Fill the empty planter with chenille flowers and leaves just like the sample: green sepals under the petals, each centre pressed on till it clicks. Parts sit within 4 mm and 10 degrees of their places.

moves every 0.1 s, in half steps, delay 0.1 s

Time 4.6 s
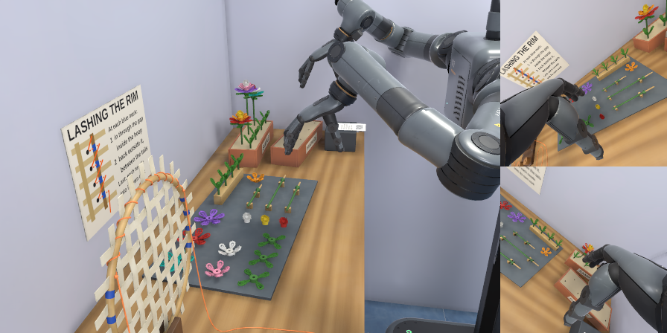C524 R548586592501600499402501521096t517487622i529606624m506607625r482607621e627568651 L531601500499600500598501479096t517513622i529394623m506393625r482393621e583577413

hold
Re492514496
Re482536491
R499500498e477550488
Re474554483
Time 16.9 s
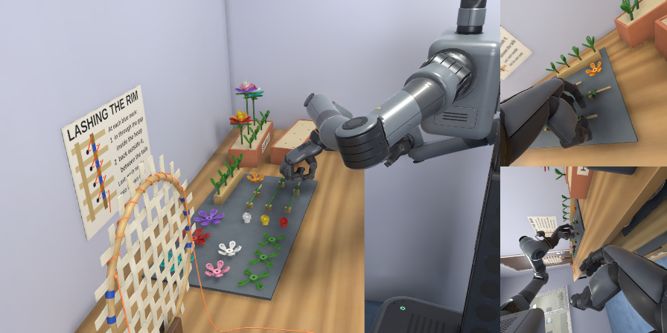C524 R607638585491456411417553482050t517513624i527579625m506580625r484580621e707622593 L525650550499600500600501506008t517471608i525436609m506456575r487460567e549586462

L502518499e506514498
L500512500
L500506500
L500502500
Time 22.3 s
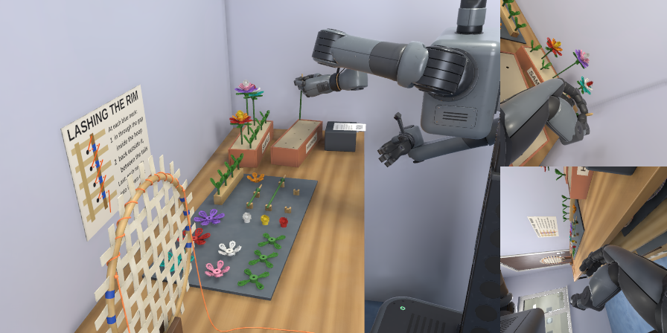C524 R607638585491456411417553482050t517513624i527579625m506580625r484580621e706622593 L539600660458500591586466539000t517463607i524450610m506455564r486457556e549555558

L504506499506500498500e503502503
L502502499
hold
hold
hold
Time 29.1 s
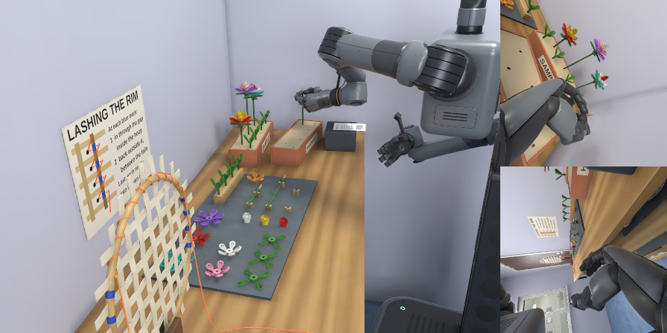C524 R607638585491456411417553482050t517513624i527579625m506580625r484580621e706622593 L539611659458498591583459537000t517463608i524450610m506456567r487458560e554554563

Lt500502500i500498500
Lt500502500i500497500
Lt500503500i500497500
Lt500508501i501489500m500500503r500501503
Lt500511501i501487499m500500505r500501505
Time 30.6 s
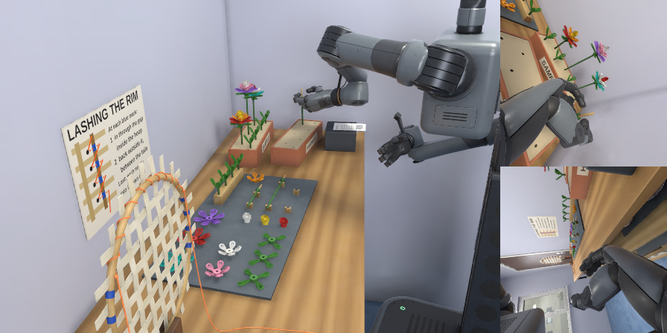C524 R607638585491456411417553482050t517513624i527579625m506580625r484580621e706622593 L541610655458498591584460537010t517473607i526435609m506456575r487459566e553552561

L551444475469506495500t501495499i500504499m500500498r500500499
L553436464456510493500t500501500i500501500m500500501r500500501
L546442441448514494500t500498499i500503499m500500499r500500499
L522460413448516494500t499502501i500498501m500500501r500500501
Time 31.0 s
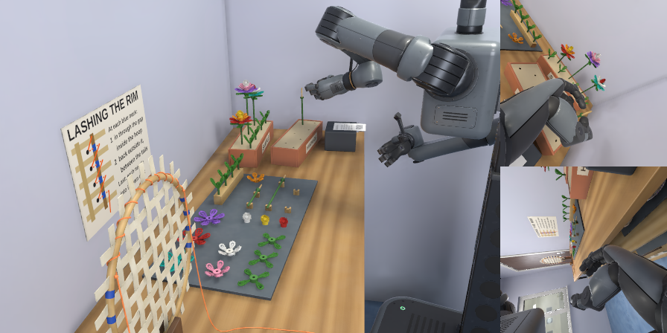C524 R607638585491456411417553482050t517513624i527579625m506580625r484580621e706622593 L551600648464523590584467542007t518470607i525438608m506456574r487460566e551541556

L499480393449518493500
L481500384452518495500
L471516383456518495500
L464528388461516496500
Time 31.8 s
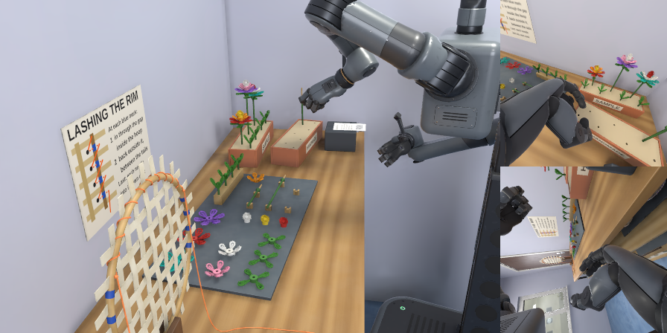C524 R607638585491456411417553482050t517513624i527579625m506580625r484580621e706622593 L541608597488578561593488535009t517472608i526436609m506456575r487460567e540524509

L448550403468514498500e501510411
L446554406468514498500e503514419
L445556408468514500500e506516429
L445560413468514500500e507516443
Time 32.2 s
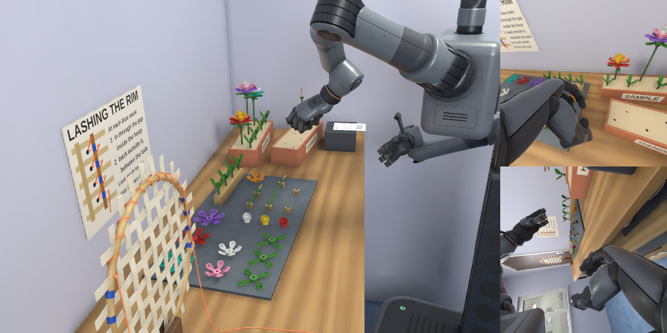C524 R607638585491456411417553482050t517513624i527579625m506580625r484580621e706622593 L529621576494591542596494526009t517472608i526436609m506456575r487460567e541528491

L443564415468516500500e505516456
L443566420466516500500
L444570425466516500500
L451564438468516500500e491530492
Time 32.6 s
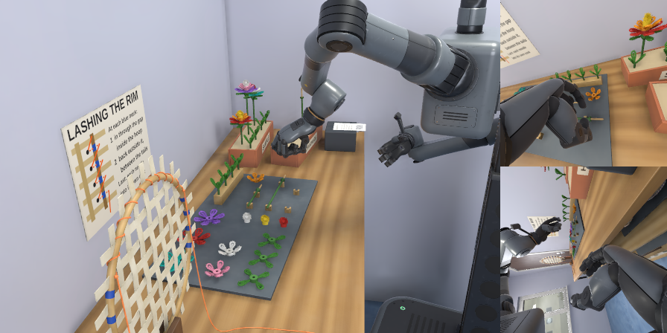C524 R607638585491456411417553482050t517513624i527579625m506580625r484580621e706622593 L518634559498598522599498517009t517472608i526436609m506456575r487460567e541530484

L459554452471514501500e487530500
L474540471477510501500
L487526485484508501500
L494512496
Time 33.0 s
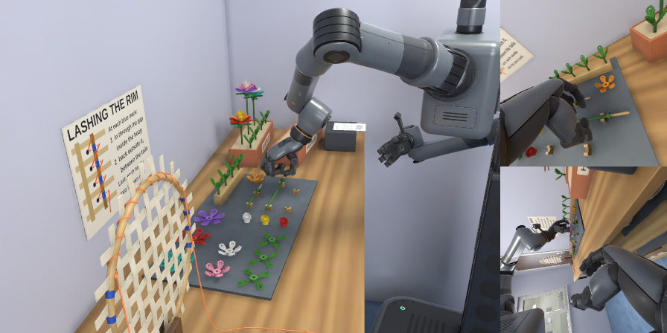C524 R606638585491456411417553482050t517513624i527579625m506580625r484580621e706622593 L511645549500600501600500506009t517472608i526436609m506456575r487460567e538536486

hold
hold
hold
hold
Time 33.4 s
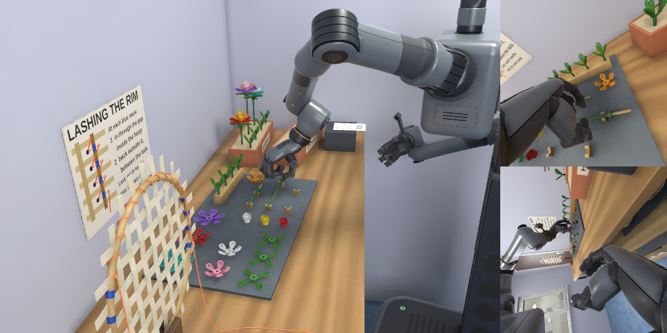C524 R607638585491456411417553482050t517513624i527579625m506580625r484580621e706622593 L510646549500600501600500506009t517472608i526436609m506456575r487460567e538536486

hold
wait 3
L500512500
L501524502
L499526503
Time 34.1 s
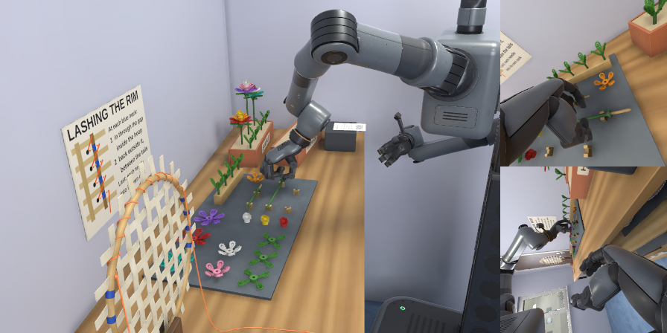C524 R607638585491456411417553482050t517513624i527579625m506580625r484580621e706622593 L510648549500600501600500506009t517472608i526436609m506456575r487460567e537538487

L499524503497500499500
L500520500
L502514499
L500506500
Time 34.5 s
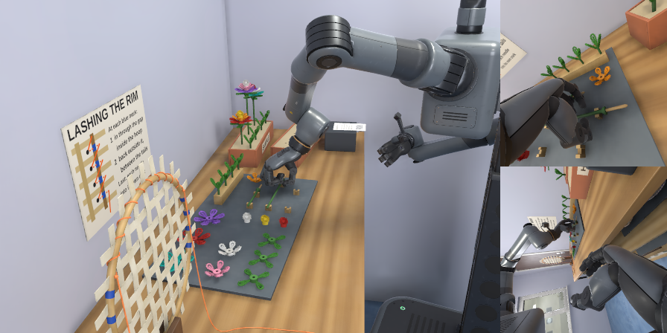C524 R607638585491456411417553482050t517513624i527579625m506580625r484580621e706622593 L510652549500600499600500506009t517472608i526436609m506456575r487460567e536540490

hold
L500500500
hold
Lt500497500i500503500
Lt500495500i499505500
hold
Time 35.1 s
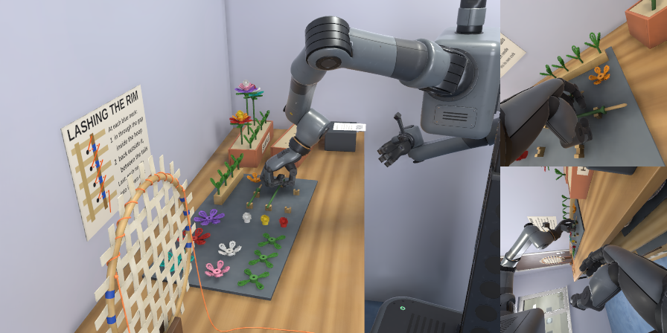C524 R607638585491456411417553482050t517513624i527579625m506580625r484580621e706622593 L510653549500600499600500506007t517470608i525437609m506456575r487460567e535540490

Li499505500
Lt500498500i499505500
Lt500498500i499505500
Lt500497500i499505500
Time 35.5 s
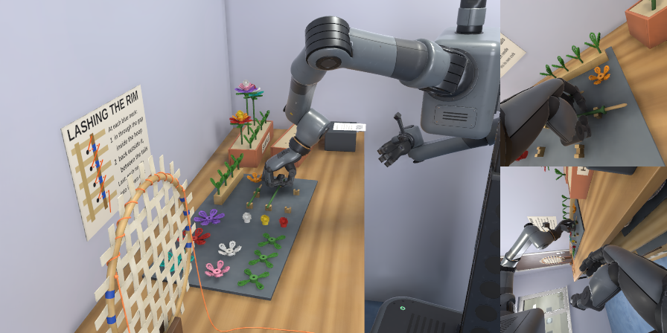C524 R607638585491456411417553482050t517513624i527579625m506580625r484580621e706622593 L510653549500600499600500506000t517466608i525445609m506456575r487460567e535540490

Lt500496500i499505500
Lt500496500
Lt500500499i500501499
Lt501497498i500503497m500500499r500500499
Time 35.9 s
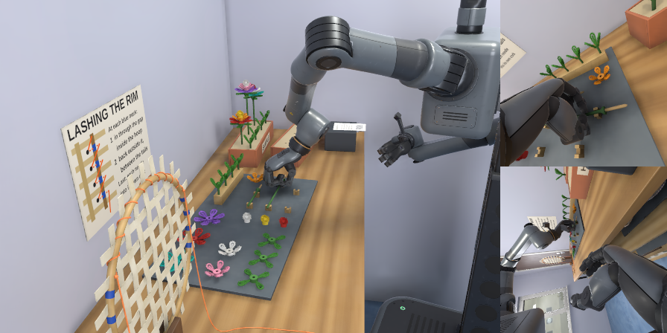C524 R607638585491456411417553482050t517513624i527579625m506580625r484580621e706622593 L510653549500600499600500506000t517464608i524448610m506456575r487460567e535540490

Li500504497m500500497r500500497
Lt501496498i500505497
Lt501496498m500500497r500500497
Lt501495498i500506497m500500497r500500497
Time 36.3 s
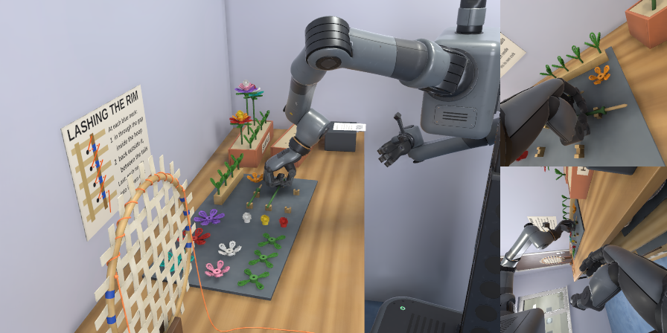C524 R607638585491456411417553482050t517513624i527579625m506580625r484580621e706622593 L510653549500600499600500506000t517463607i524448609m506456572r487460564e535540490

Lm500500497r500500497
Lt501494498i499507496m500500497r500500497
L500498500
L500488500t501493497i499508495m500500497r500499498
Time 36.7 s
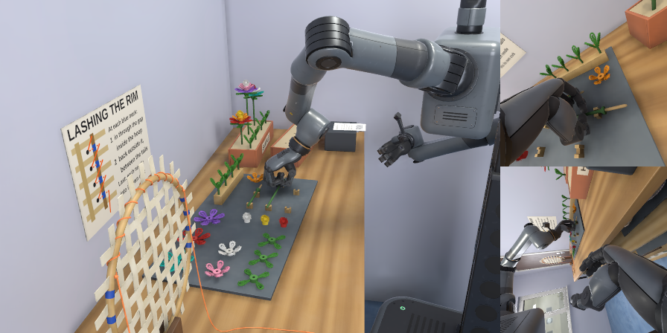C524 R607638585491456411417553482050t517513624i527579625m506580625r484580621e706622593 L510653549500600499600500506000t517463607i524449609m506456568r487459560e535540490

L500476500503500501500m500500497r500499498
L501464502506498500500t502493497m500500497r500499498
L503456503510492497500m500499498r500499498
L504444511520482496500m500499498
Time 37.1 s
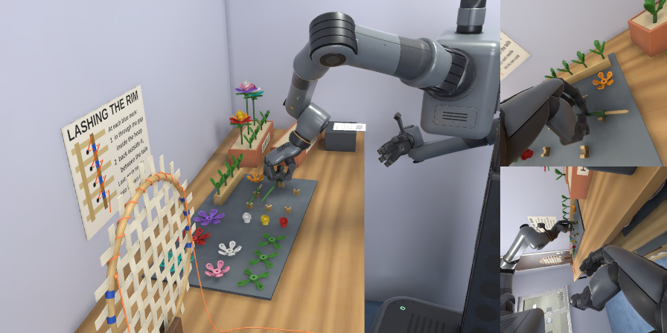C524 R607638585491456411417553482050t517513624i527579625m506580625r484580621e706622593 L510645550500600504600499509000t516463607i524449609m506456565r487458558e538537485

L505430523528474495500r500499499
L508414539535470497500
L513404555537468498500e522476478
L517404566537468498500e515474500
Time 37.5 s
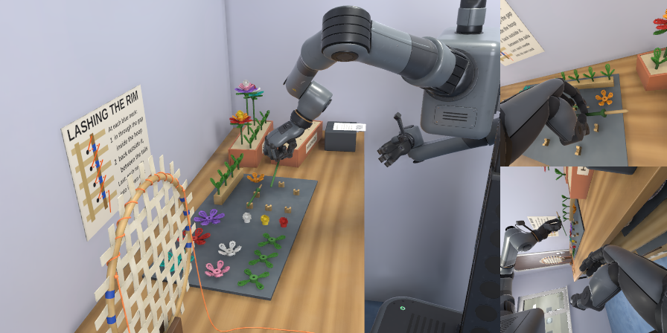C524 R606638585491456411417553482050t517513624i527579625m506580625r484580621e706622593 L512627559499596529595492529000t516463607i524449609m506455564r486457557e544533478

L518408574535470499500e505474515
L520414580532472502500
L521420586531472505500
L523424589531474505500
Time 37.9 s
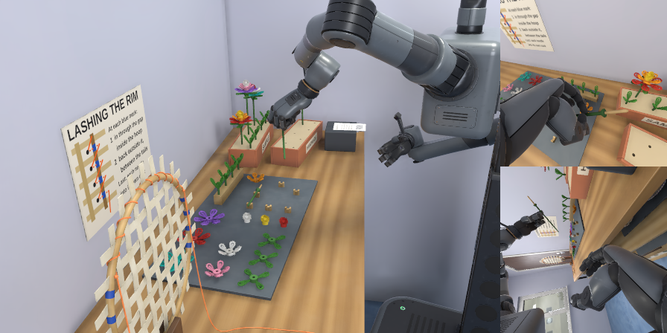C524 R607638585491456411417553482050t517513624i527579625m506580625r484580621e706622593 L516607577488585551587484547000t516463607i524449609m506455564r486457557e543527484

L524430593532476507500
L526436599532476509500e497472587
L527444603533474510500
L528454607533476512500
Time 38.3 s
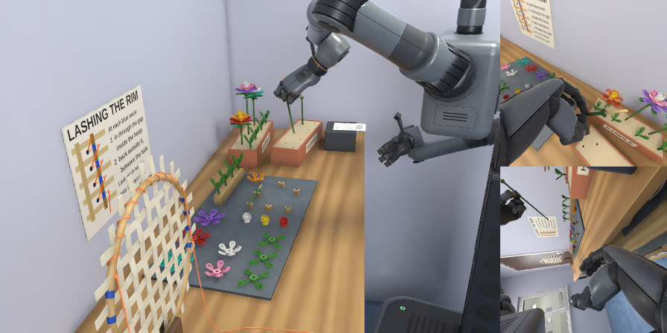C524 R607638585491456411417553482050t517513624i527579625m506580625r484580621e706622593 L521592599472569566578477558000t516463607i524449609m506455564r486457557e542521503

L527466611535476516500
L529484615538476519500
L530504612541478523500
L526534599545482528500
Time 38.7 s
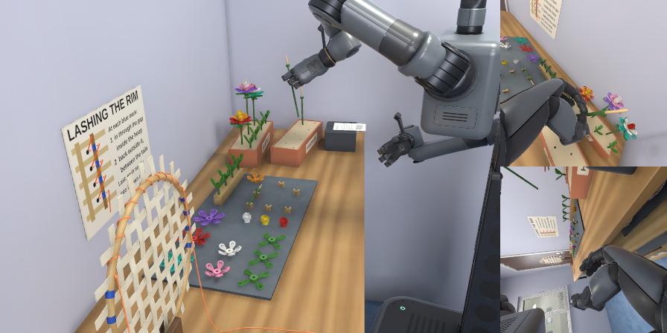C524 R607638585491456411417553482050t517513624i527579625m506580625r484580621e706622593 L526588624451544575571470564000t516463607i524449609m506455564r486457557e544524532

L521560579545486530500t503494498e536558625
L514574550542490526500
L507574521535496522500
L501560504525500517500
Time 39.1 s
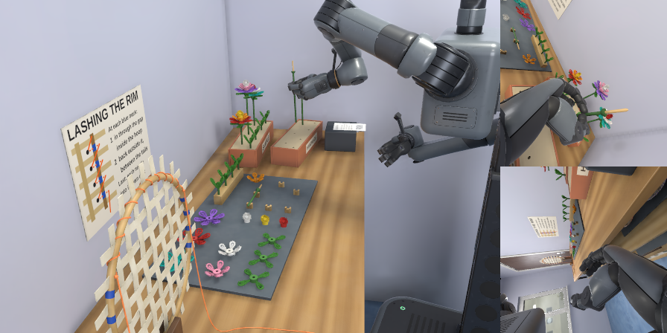C524 R607638585491456411417553482050t517513624i527579625m506580625r484580621e706622593 L529601637440509579572465559000t517463607i524449609m506455563r486457557e550537554

L499540496516502512500
L498520494
hold
hold
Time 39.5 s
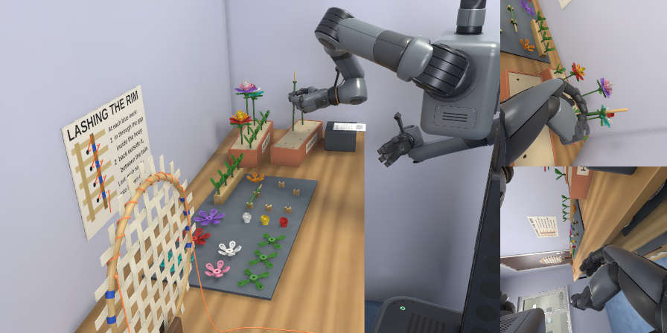C524 R607638585491456411417553482050t517513624i527579625m506580625r484580621e706622593 L529606637440500580575464556000t517463607i524449609m506455563r486457557e551542557

hold
hold
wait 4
L501504502507498496500
L501508502512498492500
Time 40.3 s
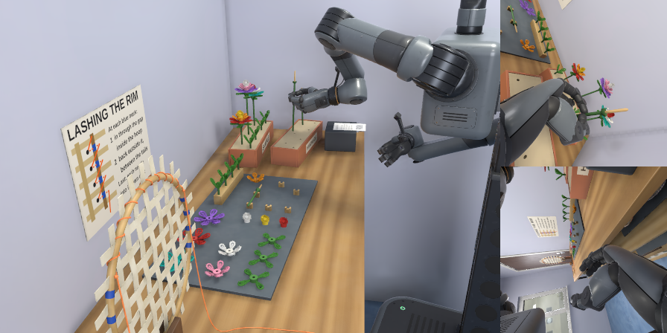C524 R607638585491456411417553482050t517513624i527579625m506580625r484580621e706622593 L529606637440499580574462556000t517463607i524449609m506455563r486457557e551543557

L500512500510500493500
L500510500507502496500
hold
hold
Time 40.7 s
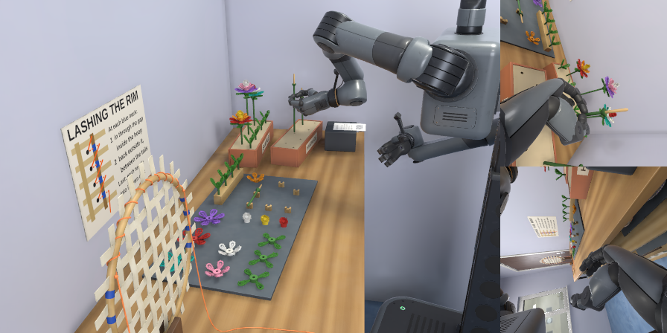C524 R607638585491456411417553482050t517513624i527579625m506580625r484580621e706622593 L529608637440497580573457553000t517463607i524449609m506455563r486457557e550544556

hold
L502502499
L502504499
hold
L500504500
Li500508493
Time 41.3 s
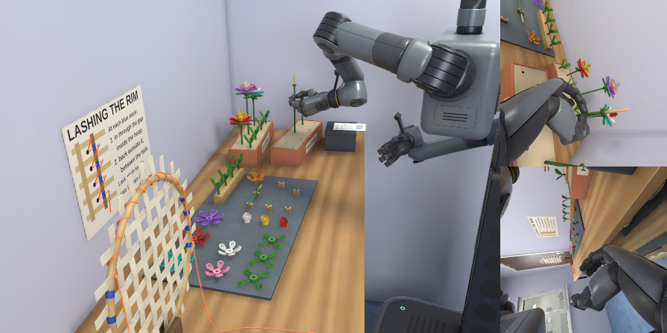C524 R607638585491456411417553482050t517513624i527579625m506580625r484580621e706622593 L530608637440497580573457553000t517463607i524449609m506455563r486457557e550545556

L500504500
L500504500
L499504498
L499506498
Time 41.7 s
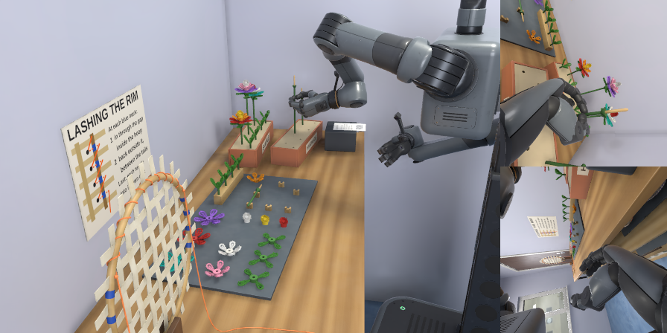C524 R607638585491456411417553482050t517513624i527579625m506580625r484580621e706622593 L530609637440497580573457553000t517463607i524449609m506455563r486457557e550545557

L502508499
L502510499
L500510500
L500508500
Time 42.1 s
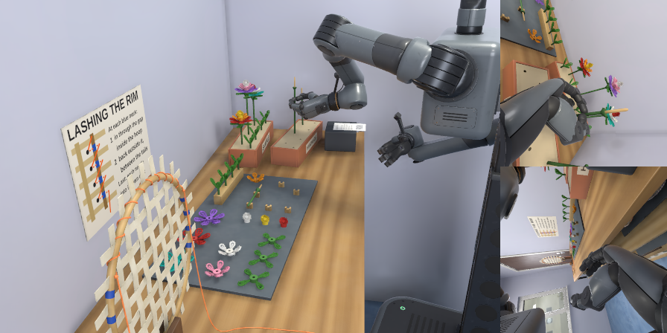C524 R607638585491456411417553482050t517513624i527579625m506580625r484580621e706622593 L530611637440497580573457553000t517463607i524449609m506455563r486457557e550547557

L500508500
L500510500
L500510500
L500508500
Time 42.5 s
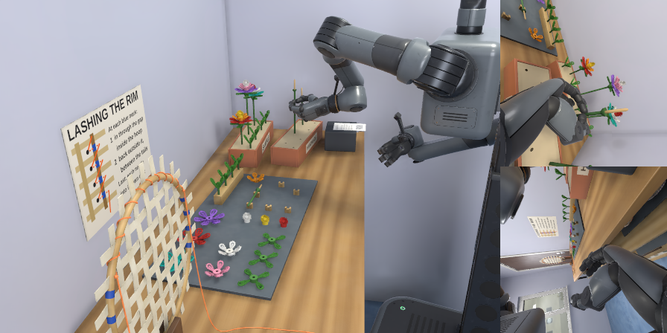C524 R607638585491456411417553482050t517513624i527579625m506580625r484580621e706622593 L530613637440497580573457553000t517463607i524449609m506455563r486457557e550548558

L500508500
L500510500
L502510499
L502508499
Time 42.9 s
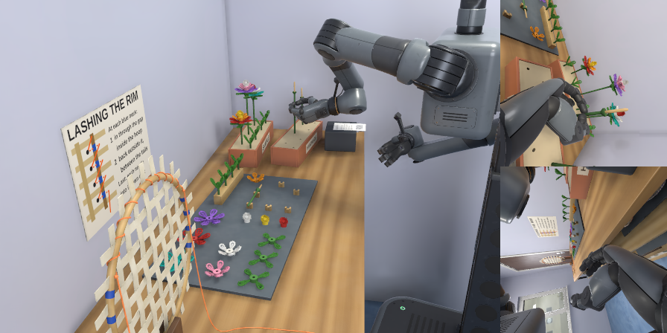C524 R607638585491456411417553482050t517513624i527579625m506580625r484580621e706622593 L530615637440497580573457553000t517463607i524449609m506455563r486457557e550549558

Lt503495499i499509493
L499502498
hold
Lt502496499i499507495
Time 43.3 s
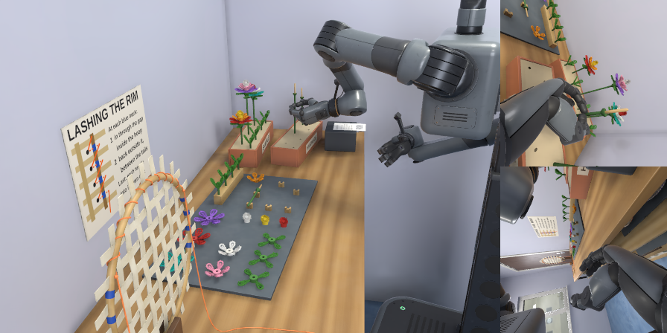C524 R607638585491456411417553482050t517513624i527579625m506580625r484580621e706622593 L530616637440497580573457553000t517463607i524449609m506455563r486457557e551550559

Lt502497500i500505496m500500502r500501501
Lm500501503r500501502
Lt501499500i500503498m500500501r500500501
Lt500500499i500501500m500500498r500499499
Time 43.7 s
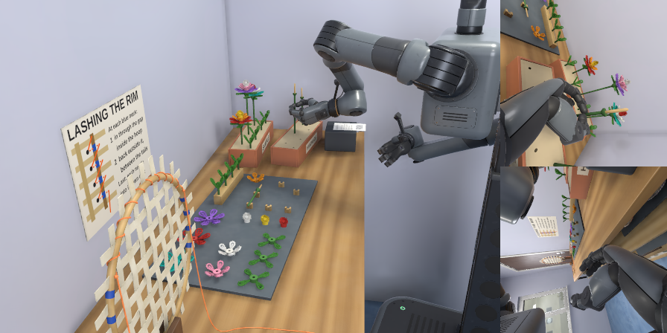C524 R607638585491456411417553482050t517513624i527579625m506580625r484580621e706622593 L530616637440497580573457553000t517463607i524449609m506456566r487458558e550550558

Lt500501500i500499500
Lt500502500i500498500
Lt500502500i500497500
Lt500503500i500497500
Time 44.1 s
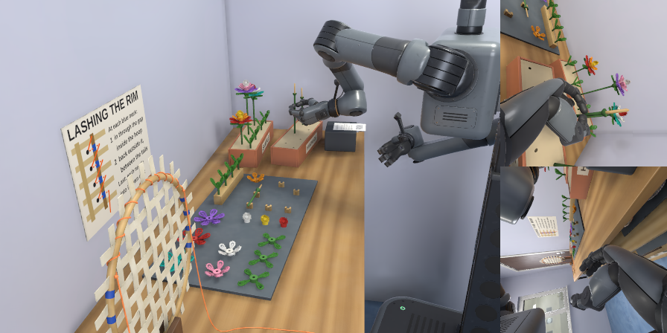C524 R607638585491456411417553482050t517513624i527579625m506580625r484580621e706622593 L530616637440497580573457553000t517464607i524447610m506455563r486457557e550550558

Lt500508500i501490499m500501505r500502504
Lt500510500i501488499m500500506r500502506
Lt501507500m500499507r500502507
Lt500502500m500500506r500501505
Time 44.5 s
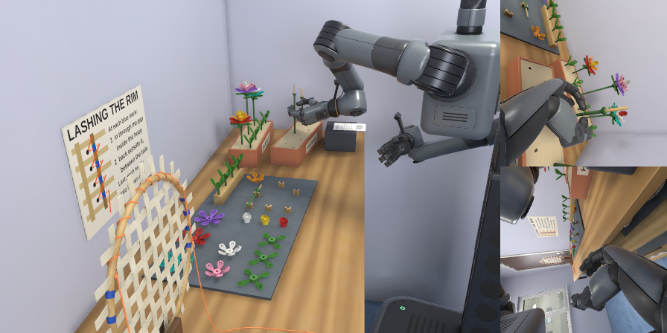C524 R607638585491456411417553482050t517513624i527579625m506580625r484580621e706622593 L530616637440497580573457553010t517473607i525437609m506456568r487459561e550550558

Lm500500505r500500504
Lm500501504
hold
Lr500500501
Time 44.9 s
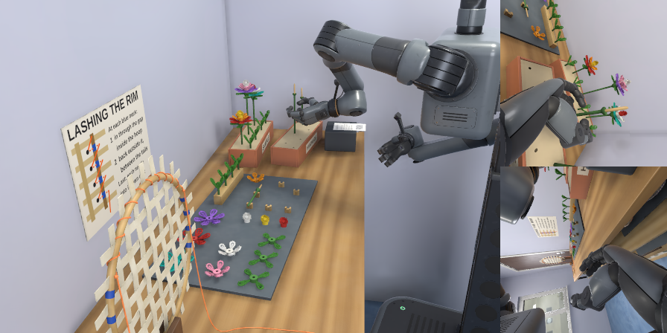C524 R607638585491456411417553482050t517513624i527579625m506580625r484580621e706622593 L530616637440497580573457553012t517473607i526434609m506456575r487459567e550550558

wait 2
L512494484t501499500i500501500
L522484470497500499500t501496499i500504499m500500499r500500499
L518462465486500494500t501499500i500501500m500499500r500501500
L506442460472502490500t501496499i500504499m500500498r500500498
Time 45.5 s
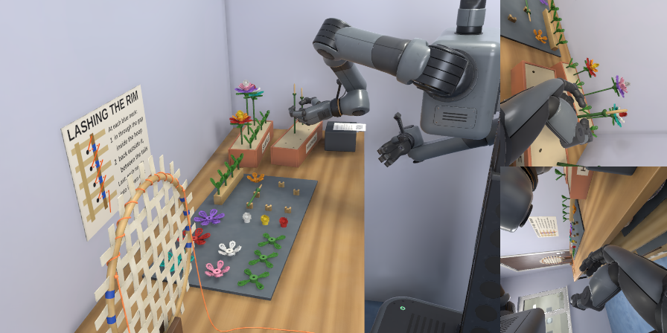C524 R606638585491456411417553482050t517513624i527579625m506580625r484580621e706622593 L532615633440498580573457553010t517472607i526435608m506456575r487459567e550548557

L487430445460506486500t500501500i500500501m500500501r500500501
L468426428452508482500t500498499i500503499m500500499r500500499
L454438410450512482500t499502501i500498501m500500501r500500501
L445458400452516482500
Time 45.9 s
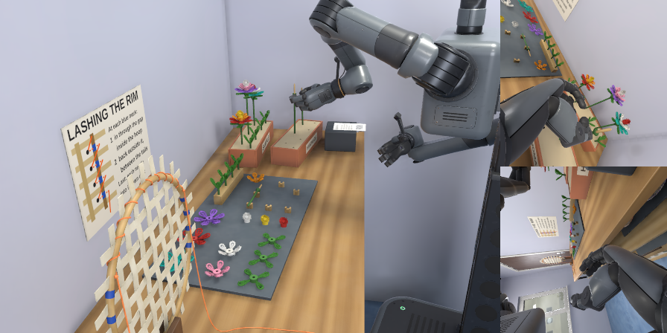C524 R607638585491456411417553482050t517513624i527579625m506580625r484580621e706622593 L529600619446531578571468563006t518470606i525438608m506456574r487460566e544525533

L440480398454518481500i500498501
L438498398457518483500e497474367
L438516398460520486500e503490379
L441528401462522487500e504506389
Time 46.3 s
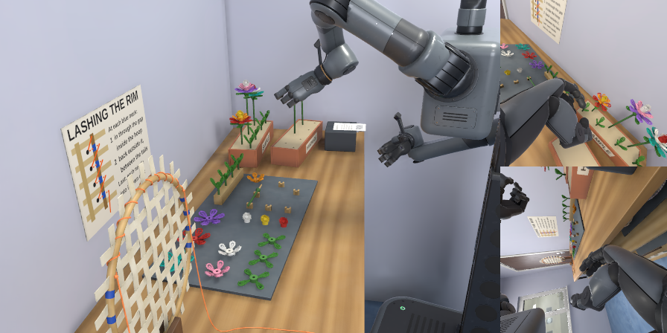C524 R607638585491456411417553482050t517513624i527579625m506580625r484580621e706622593 L518598598460559570575478562009t517472607i526436609m506456575r487460567e543520510

L446540404462524487500e507516403
L447552408462526487500e508520422
L451562413461526490500
L455570418461528491500
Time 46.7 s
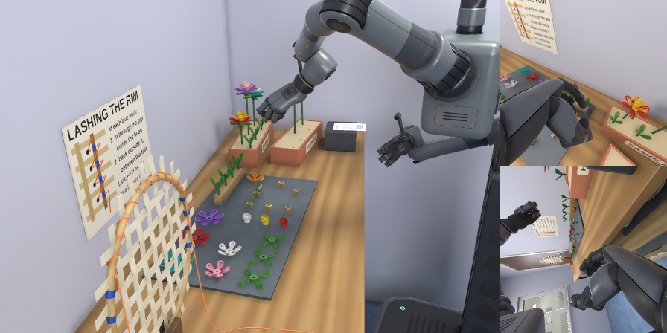C524 R607638585491456411417553482050t517513624i527579625m506580625r484580621e706622593 L507607577478581555584486553009t517472608i526436609m506456575r487460567e544522489

L461578424462532493500e494540462
L466586429460534494500e486548471
L473590437459534496500e480544492
L480592450460536498500
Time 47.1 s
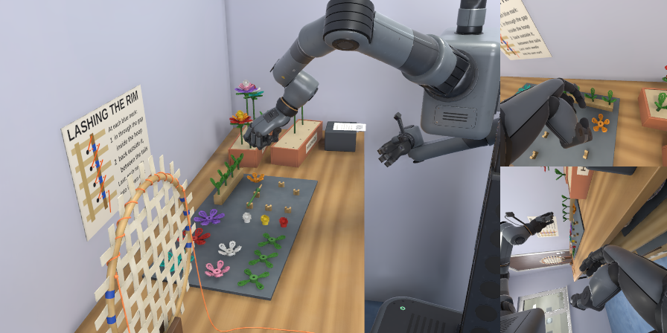C524 R607638585491456411417553482050t517513624i527579625m506580625r484580621e706622593 L498627557496596528595495532009t517472608i526436609m506456575r487460567e542533480

L490580468464532499500
L496560482473526500500e481528521
L499538492482520502500e487526511
L501522496488512502500
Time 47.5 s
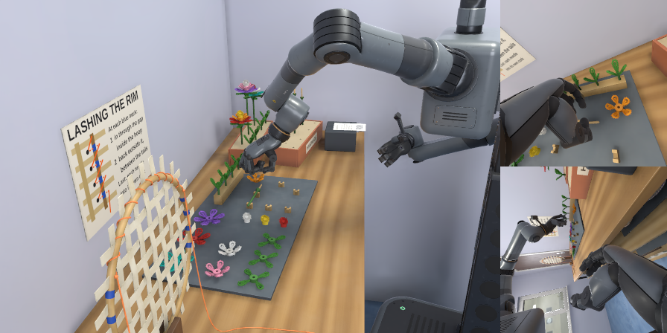C524 R606638585491456411417553482050t517513624i527579625m506580625r484580621e706622593 L496643550500600506599499512009t517472608i526436609m506456575r487460567e538537484

L501510497494506502500
L502504499498502501500
hold
hold
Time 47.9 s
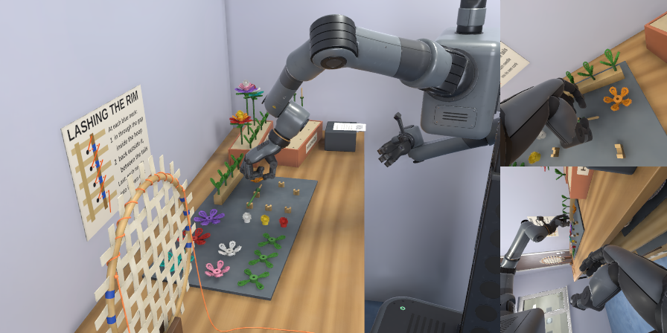C524 R607638585491456411417553482050t517513624i527579625m506580625r484580621e706622593 L496646549500600500600500506009t517472608i526436609m506456575r487460567e537539486

hold
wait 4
L498510501
L499522503498502501500
L501526502
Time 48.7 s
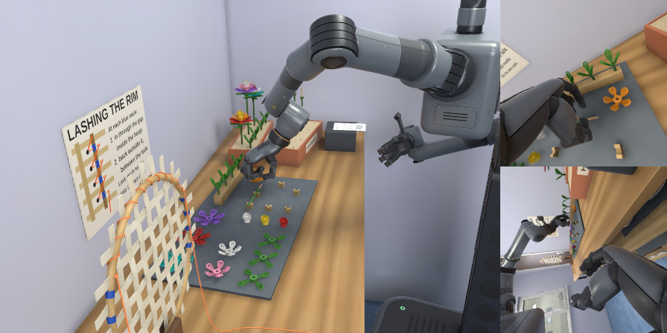C524 R607638585491456411417553482050t517513624i527579625m506580625r484580621e706622593 L496647549500600500600500506009t517472608i526436609m506456575r487460567e536540487

L500522500
L500518500
L500512500
L500506500
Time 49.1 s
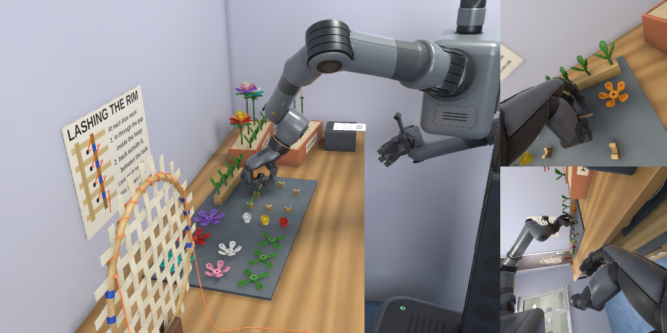C524 R607638585491456411417553482050t517513624i527579625m506580625r484580621e706622593 L496652550499600500600501505009t517472608i526436609m506456575r487460567e535542489

L500502500
hold
hold
Lt500495500i499505500
hold
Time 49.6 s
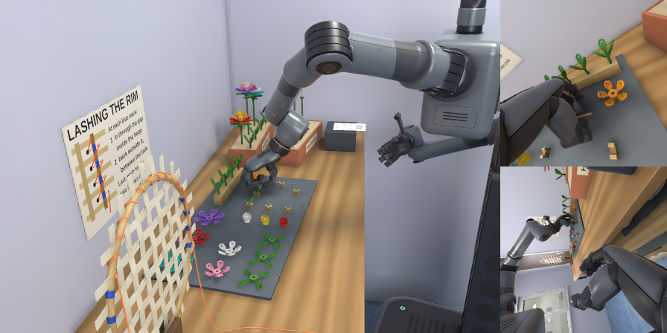C524 R607638585491456411417553482050t517513624i527579625m506580625r484580621e706622593 L496652549499600500600501505008t517471608i525437609m506456575r487460567e535542489

Li499505500
Li499505500
Lt500499500i499505500
Lt500498500i499505500
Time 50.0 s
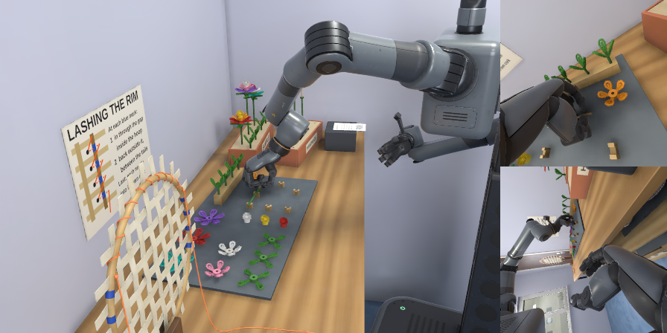C524 R607638585491456411417553482050t517513624i527579625m506580625r484580621e706622593 L496652549499600500600501505000t517467608i525444609m506456575r487460567e535542489

Lt500497500i499505500
Lt500496500i500504500
Lt500496500
Lt500496500
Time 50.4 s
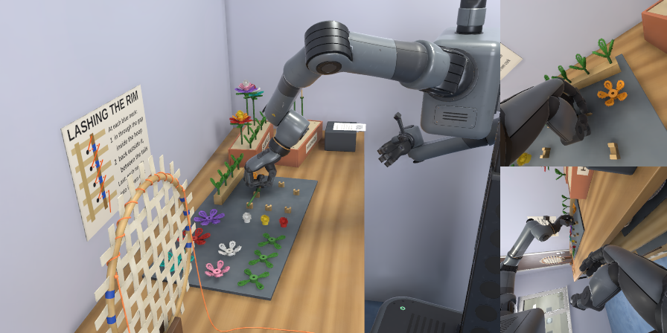C524 R607638585491456411417553482050t517513624i527579625m506580625r484580621e706622593 L496652549499600500600501505000t517463608i524448610m506456575r487460567e535542489

Lt501499499i500503498
Lt501496497i500507495m500500498r500500498
Lt501493495i499510493m500500497r500500497
Lt501492496
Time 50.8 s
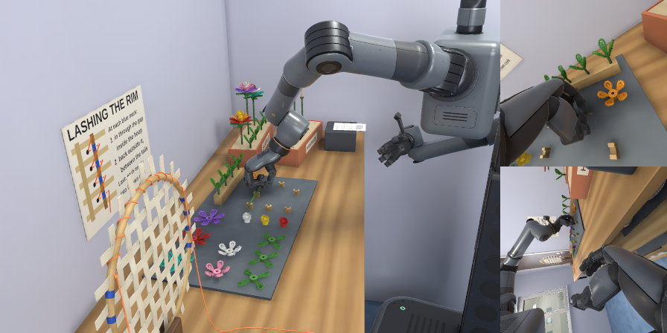C524 R607638585491456411417553482050t517513624i527579625m506580625r484580621e706622593 L496652549499600500600501505000t517463607i524449609m506456573r487460565e535542489

Lt502491496m500500497r500500497
L500494500t502492497i499508495m500500497r500500497
L500484500t502493497m500500497
L500472500502498499500m500500497r500500497
